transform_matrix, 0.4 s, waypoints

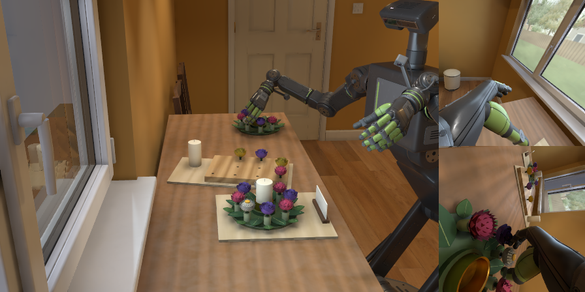R 328 -666 908, 55 -27 -79, 40 92 -3, 48, tips 15 15 125, 24 77 126, 6 78 126, -10 42 61, -22 40 55. L 440 329 1189, 78 -34 -53, -43 -90 -6, 96, tips 15 12 123, 21 -106 124, 4 -106 125, -13 -107 122, -28 -104 102. Base. Camera 1128 1278 1585, -30 -88 -36, -95 32 -1
right matrix: -0.731 0.400 0.553 0.328 0.298 0.916 -0.268 -0.666 -0.614 -0.031 -0.789 0.908; gripper: 0.048; thumb: 0.015 0.015 0.125; index: 0.024 0.077 0.126; middle: 0.006 0.078 0.126; ring: -0.010 0.042 0.061; little: -0.022 0.040 0.055
left matrix: 0.459 -0.433 0.776 0.440 -0.281 -0.899 -0.335 0.329 0.843 -0.064 -0.534 1.189; gripper: 0.096; thumb: 0.015 0.012 0.123; index: 0.021 -0.106 0.124; middle: 0.004 -0.106 0.125; ring: -0.013 -0.107 0.122; little: -0.028 -0.104 0.102
base: 0.000 0.000 0.000

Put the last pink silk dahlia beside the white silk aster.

right matrix: -0.731 0.400 0.553 0.329 0.298 0.916 -0.268 -0.667 -0.614 -0.031 -0.789 0.911; gripper: 0.053; thumb: 0.015 0.012 0.125; index: 0.024 0.080 0.126; middle: 0.006 0.081 0.126; ring: -0.010 0.040 0.066; little: -0.022 0.040 0.058
left matrix: 0.458 -0.433 0.776 0.440 -0.281 -0.899 -0.335 0.329 0.843 -0.064 -0.534 1.189
